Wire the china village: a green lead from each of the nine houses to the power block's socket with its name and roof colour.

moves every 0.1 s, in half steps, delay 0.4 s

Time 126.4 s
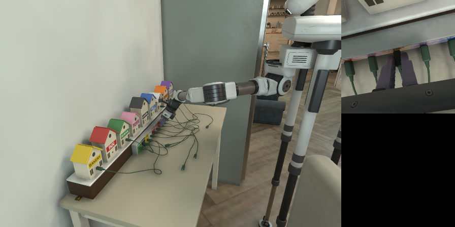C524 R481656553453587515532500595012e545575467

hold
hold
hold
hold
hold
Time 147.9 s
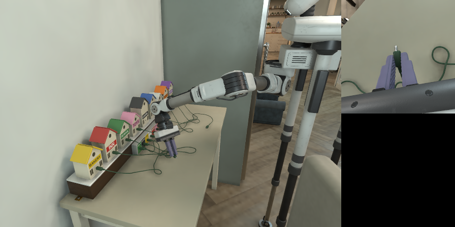C524 R499647461523587456412500453012e558558448

R474488569500570500500
R474490571500570500500e499506498
R474488569500570500500e502508493
R474488569501570502500e503498497
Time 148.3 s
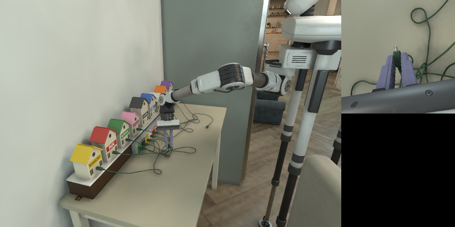C524 R493645475497587450400500505012e556553453

R473488573501570502500e503490501
R476488575500570500500e501490504
R476488575500570500500e501494502
R478488574500570500500e502494499
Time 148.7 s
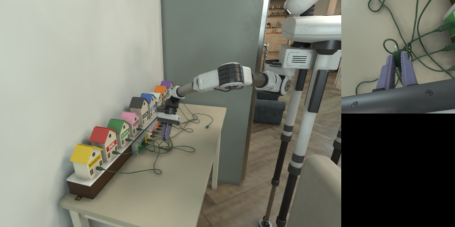C524 R488643489475587457413500550012e556553453

R478488574500570500500e502496499
R478488576500570500500e500500500
R478488576502570499500e498504501
R478490576503570501500e496508501
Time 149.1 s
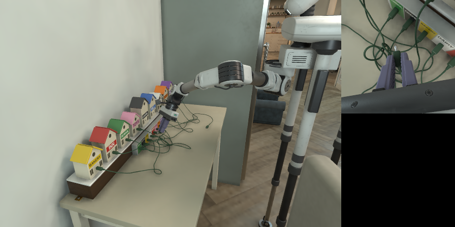C524 R482640507455587478456500590012e556551453

R470494570501560502500
R462498560500548500500
R458504543500530500500
R462506524501514502500
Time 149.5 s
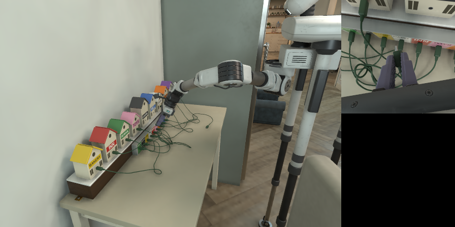C524 R478637524451587504508500600012e556552454

R477504513
R492502503500500500500
R500500500
hold
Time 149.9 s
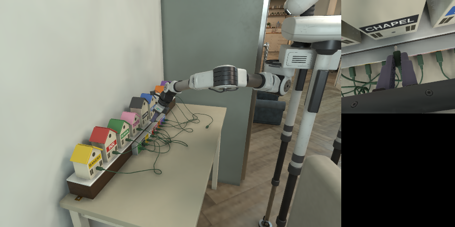C524 R469638534453587516532500595012e551557458

R498500501
R490500501e496496508
R484500502
R482500502
R486502503
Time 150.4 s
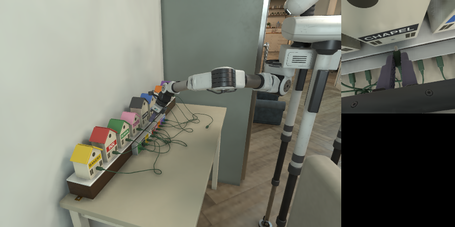C524 R468638534453587516532500595012e551558459

R489500504
R487498505
R483500506
R481500507
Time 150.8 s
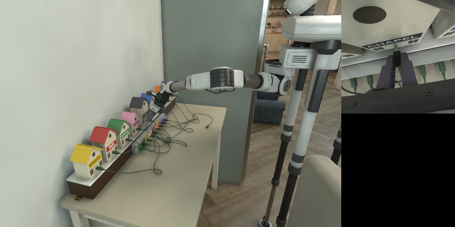C524 R465638534453587516532500595012e550558461

R479500507
R477500506
hold
hold
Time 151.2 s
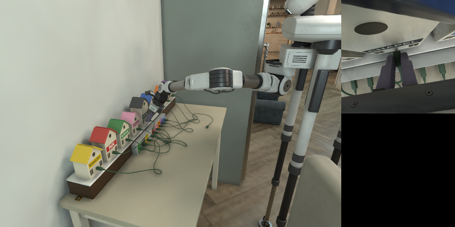C524 R464638535454587516532500595012e549559462

R491500503
R500500500
R502500499
hold
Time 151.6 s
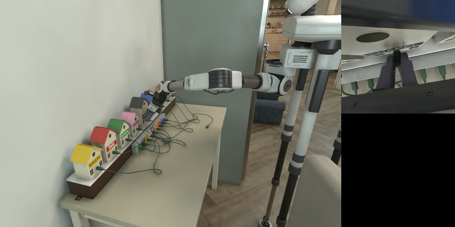C524 R463638535455588516533500595012e548560463

hold
R500500500500500500516
hold
hold
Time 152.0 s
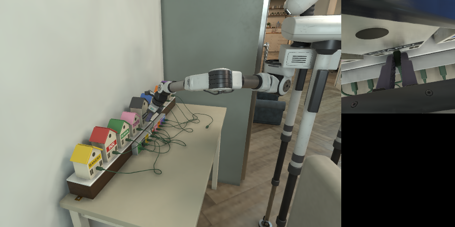C524 R463638535453587516533500595012e549560462

hold
hold
hold
R509490497e506482498
R525470493500498500500
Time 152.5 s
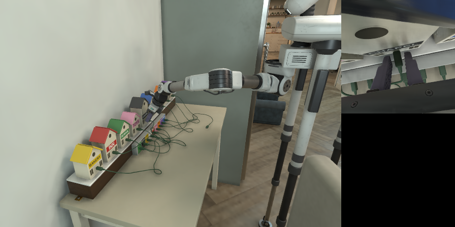C524 R463638535453587516533500595028e549560462

R548462498500492500500
R573472508500486500500
R591492516500478500500e514486485
R601510527500470500500e502500495
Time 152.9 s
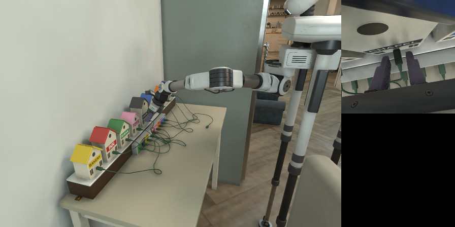C524 R465635534453587516532500595028e550556461

R606520534500466500500e491498516
R609524537499466498500e484496531
R610524535499464498500e479498542
R610524533500464500500e475506547
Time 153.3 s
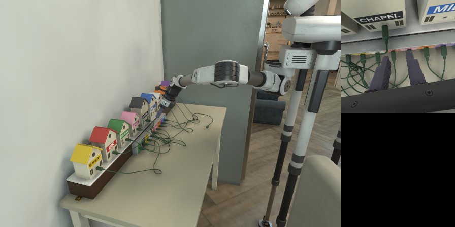C524 R481632537451587510519500598028e554552458

R610524535500464500500e470514558
R610526535499464498500e467520567
R610524535499464498500e467522574
R610524535500466500500e468530584
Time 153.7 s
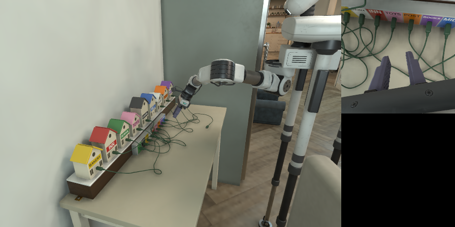C524 R508637545450586495490500599028e549552466

R610524535500466500500e471536591
R610526535499464498500e478526604
R605530532499466498500e483528602
R592538526500468500500e489544589
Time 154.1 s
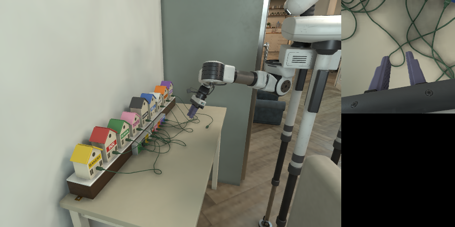C524 R532642553453586482465500593028e542557482

R565542515502476499500e494546560
R529542503502488499500
R507532495500496500500
R499518496
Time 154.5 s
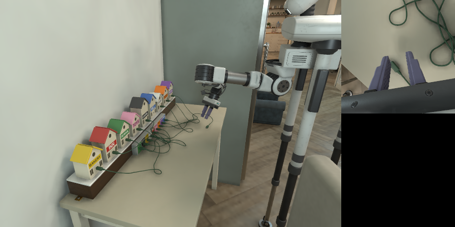C524 R555649560459586471442500582028e538564504

R497504499
hold
hold
R492510490501498497500
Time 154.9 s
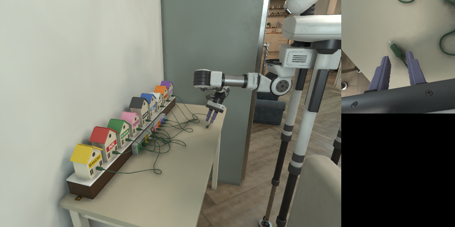C524 R558656559460586468438500578028e538570507

R484522480
R485528482
R492528490
R497516497
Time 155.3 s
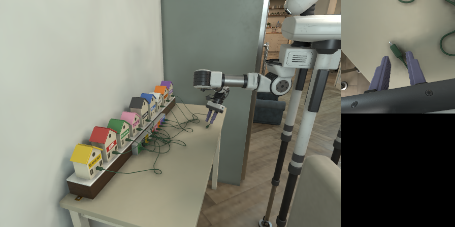C524 R558656559460586469438500578028e538570507

hold
hold
R500500500500500500472
hold
